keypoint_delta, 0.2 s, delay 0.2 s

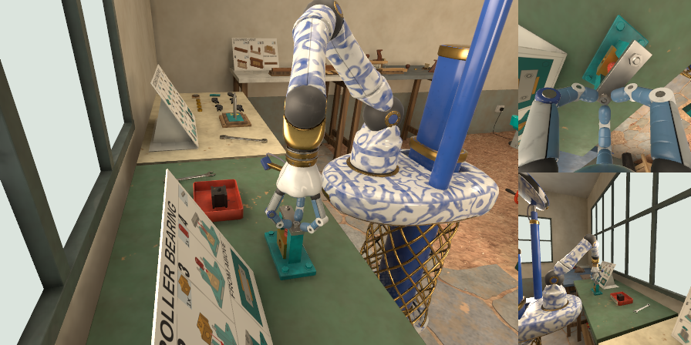R 88 401 537, 2 100 -1, 96 -1 27, 21, tips 0 -18 132, 16 10 132, -16 10 133. Base. Camera 508, 1 46 89, 100 -2 0

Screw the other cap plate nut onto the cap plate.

R500500500509500503491501497t500505500i496497500m504497500 B500500500
